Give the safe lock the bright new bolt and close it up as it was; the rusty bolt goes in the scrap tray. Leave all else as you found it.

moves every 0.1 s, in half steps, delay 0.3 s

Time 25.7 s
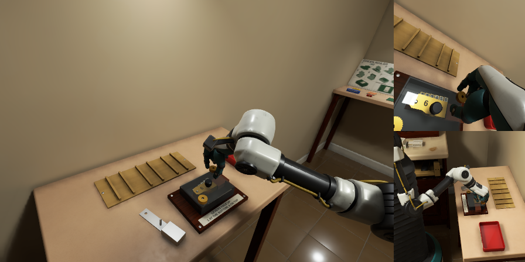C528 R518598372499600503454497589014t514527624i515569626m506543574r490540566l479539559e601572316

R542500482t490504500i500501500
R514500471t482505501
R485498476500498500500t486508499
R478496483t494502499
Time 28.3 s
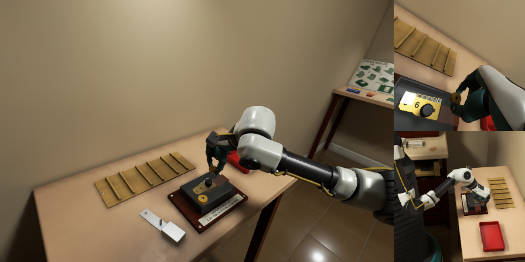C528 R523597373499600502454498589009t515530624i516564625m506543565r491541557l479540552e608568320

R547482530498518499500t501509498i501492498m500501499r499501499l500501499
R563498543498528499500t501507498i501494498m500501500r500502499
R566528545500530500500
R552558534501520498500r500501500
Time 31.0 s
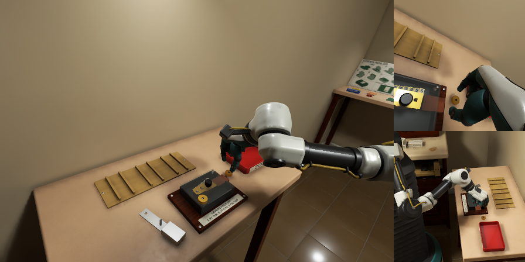C528 R531593373499600503458497591021t515521624i515572625m506544573r490540565l479539557e620557328

R446498415500458500500l500500501
R451500425500458500500
R461502442500462500500
R469510449498474499500
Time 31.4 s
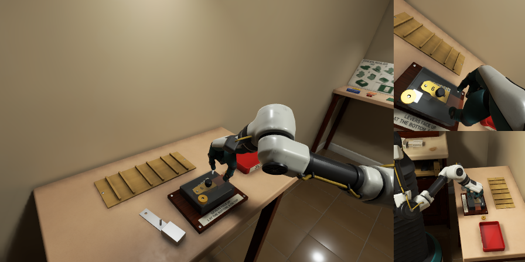C528 R522592358498600503435497576021t515521624i515572625m506544574r490540566l478539559e611571314

R469520452497486501500
R478526464
R489528484
R498518496
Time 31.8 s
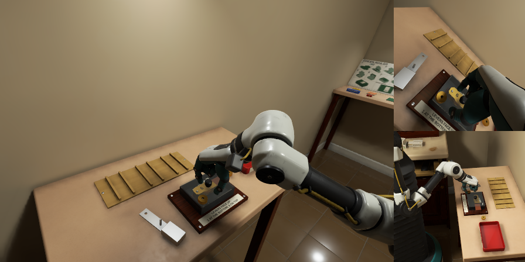C528 R515594346498600502420497560021t515521624i515572625m506544574r490540566l478539560e603578301

R500508500
hold
hold
hold
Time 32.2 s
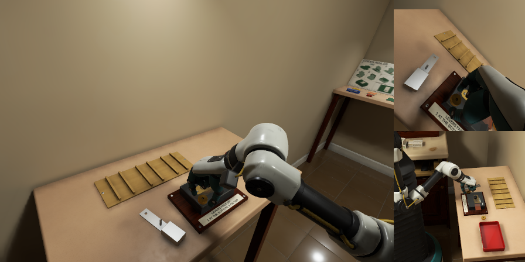C528 R513599343498600501420497559021t515521624i515572625m506544574r490540566l478539560e601579296

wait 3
R497496498
hold
hold
R499498497
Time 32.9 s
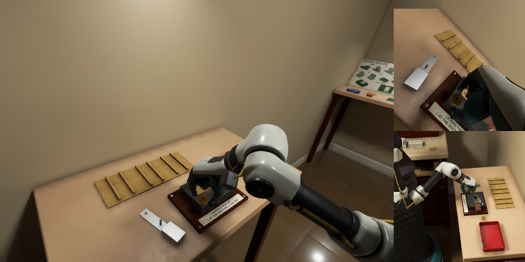C528 R513599343497600501420497559021t515521624i515572625m506544574r490540566l478539560e601579296

hold
Rt501512500i501489500
hold
Rt500507500i500492500
Rt500504498i500497499m500500499l501500499
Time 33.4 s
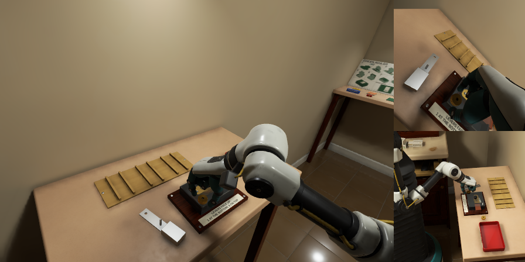C528 R513599343497600501420497559021t515522624i515572625m506544574r490540566l478539560e601580296

Rt501513496i502490496m500500497r500500497l501501498
Rt502521493i503482493l501500497
Rt502521493i503482493m500500497r500500497l501500497
R501496498t502523492i503481493m500500497r500500497l501500498
R502496497503486499500m500500497r500500497l501500498
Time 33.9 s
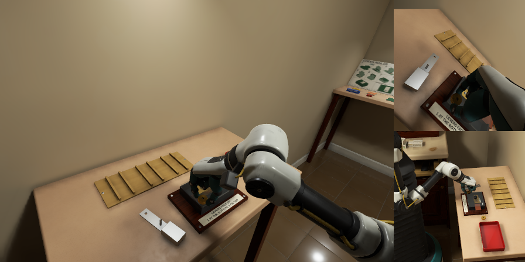C528 R513599343498600501420497559010t515529624i516563625m507544572r490540564l479539558e601580296

R499496497503462499500t502522493m500500497r500500497l500500498
R499496497501440498500t502521493m500500497r500500497l500500498
R501496498501430498500
R499496497501430498500i503480493m500500497r500501497l500501498
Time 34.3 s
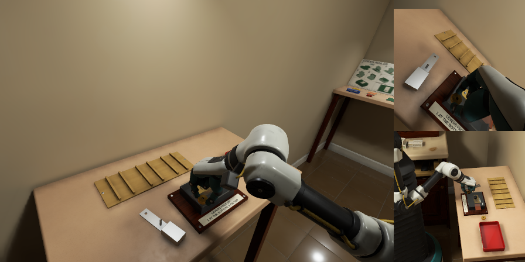C528 R513599343498600502417497555008t515530624i516564625m507544569r490540561l480539555e605578300

R499498497500430500500
R499496497500444500500
R499496497500470500500m500501498r499501499l500501499
hold
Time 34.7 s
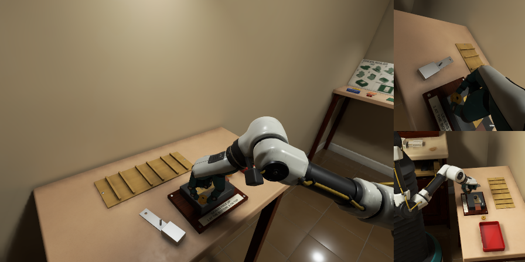C528 R514599343498600502401498513008t516531624i516564625m507544565r490541558l479540553e614567320

hold
R497496512497502501500t501515495i502484494r500501499
R501496524496502502500t500505499i500494499r501500500
R516496527497504501500t500499500i500501500m500500501
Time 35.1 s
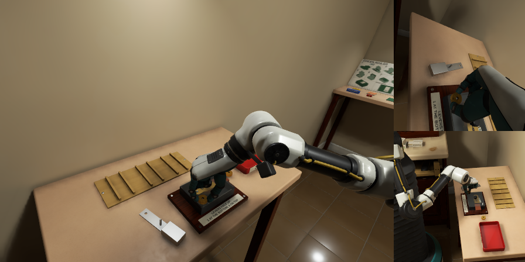C528 R514599343498600502400498494009t516531624i516564625m507545563r490541557l478541551e615563324

R533498515500504500500t498498500i500503500r500499500
R531500470
R511498438500502500500
R470498440498504499500i502493499
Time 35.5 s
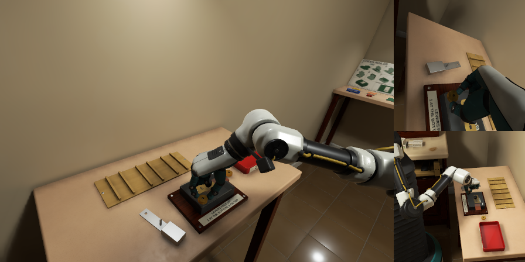C528 R515598347497600500400497496008t517532624i515566625m507545563r491541556l478541551e620554331

R439498470i503484499
R439496520500504500500i502490499
R471498560t499498500i500498500m500499504r500499502l500499504
R526500560502504501500i499502500m500499505r500501504
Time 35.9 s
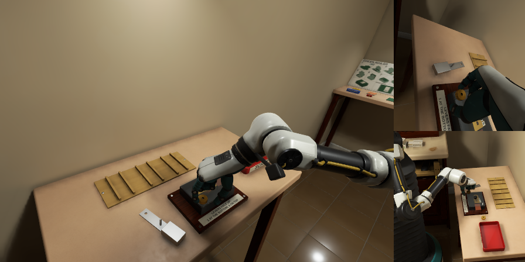C528 R515598339497600500400497498014t516528624i515569625m507545564r490541556l478541551e613567319

R565500535503504499500t490502500m500499505r500501504
R560500484t487508499m500500502r500500503
R527498436500502500500t495503499m500500502l501499502
R471496434t498501500m500500502r500500502l501499502
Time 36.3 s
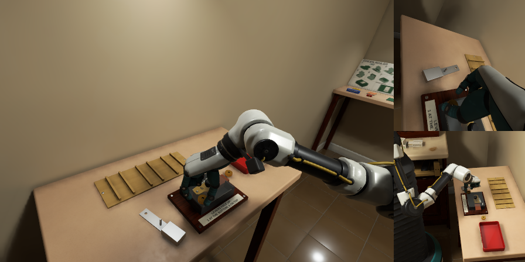C528 R512598346497600500400497501018t522522625i515566625m507544568r490541559l478540555e617558328

R434496455498502499500i502487499m500500503r500500502l500500502
R436494514500502500500i502487498r500500502l500500501
R469498559i501497500r500500502l500500501
R526500562500504500500i500501500m499500501l501500501
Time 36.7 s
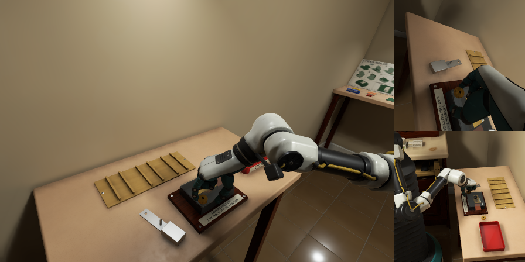C528 R515599340497600500400497503016t515526624i514572626m507544571r490541562l479539557e613568318

R567500536503504499500t491504499r500500501
R560500481t486510498
R523498434500502500500t496503499m500500501r500499501l500500501
R469496434
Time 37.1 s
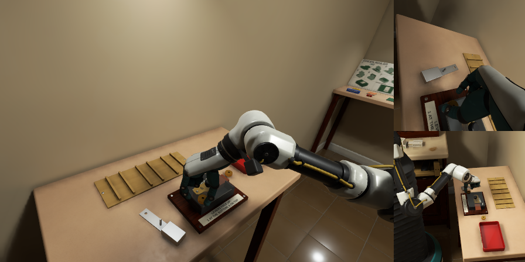C528 R512598346497600500400497505019t521521625i515567625m506544572r490541564l479539558e617559327

R432496461498502499500t500499501i502487499
R437494516500502500500i502487499
R471496560i501497500m500500501
R530500560501504498500i499500500
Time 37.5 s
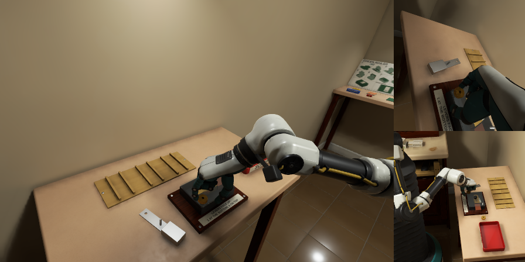C528 R515599340497600500400497507016t514527624i515572626m506543573r490540565l479539559e612569316

R569500533t490505499i499502500
R559500479500502500500t489510498
R522498433499502502500t497504499r500500501
R466496438499504502500t499501500
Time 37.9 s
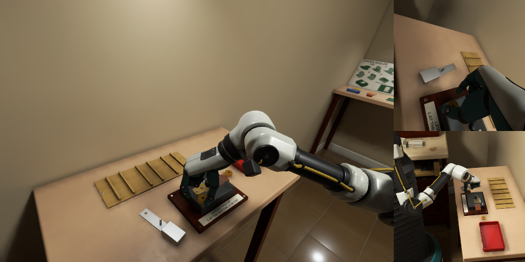C528 R513598347498600501401497510019t520521625i515567625m506543574r490540565l479539559e617561326

R431496463498502499500t500499500i503487499
R438494519501502498500i502487498
R475496560i500497500
R533500559500504500500t499501500
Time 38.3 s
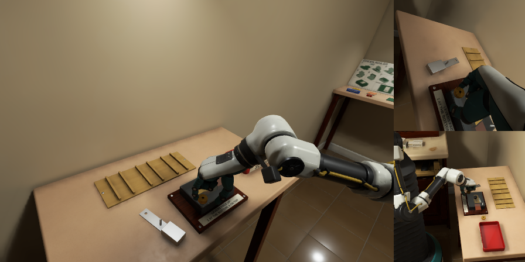C528 R515598340497600500401497512016t515527624i514572626m506543574r490540566l479539559e611571314

R570500528
R558500476502502501500t488509499
R520498432500502500500t496503500
R464496438500504500500t499501500
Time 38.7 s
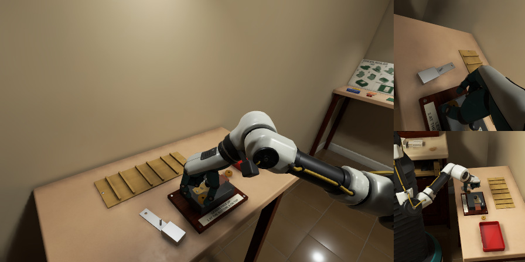C528 R513598347497600501401497515019t521521625i515567626m506543574r490540566l479539559e617561324

R427496465498502499500i503487498
R438494522i502486498
R479496562498502499500i500497500
R536500559500504500500i500501501
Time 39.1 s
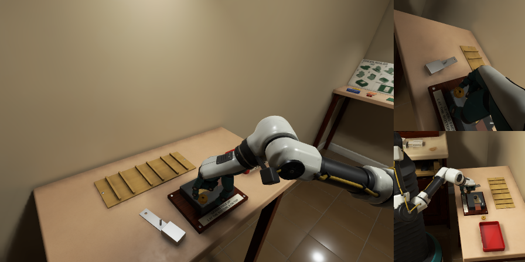C528 R514598340497600501401497517016t514526624i514572626m506543574r490540566l479539559e610572311

R572500525t491504499
R558500473502502501500i500501500
R517498433500502500500t496503499
R461496439500504500500
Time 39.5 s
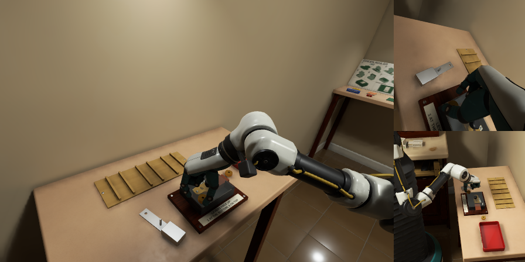C528 R513598347497600501402497519019t522521625i515567626m506543574r490540566l479539559e617563323

R427496469498502499500t499500500i502487498
R440496523i502487498
R482498565498502499500i500497499
R540500557500504500500i500500501
